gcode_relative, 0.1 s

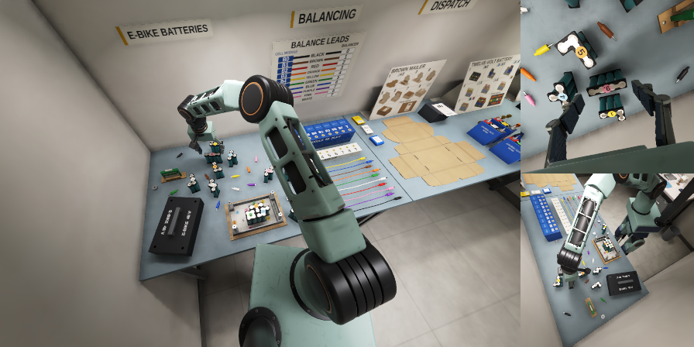R 542 444 96, 18 3 -98, -13 99 0, 95. Base. Camera -9 142 753, 56 6 -83, 10 -99 0

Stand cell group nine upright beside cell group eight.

G91 G1 X2.0 Y0.9 Z-7.8
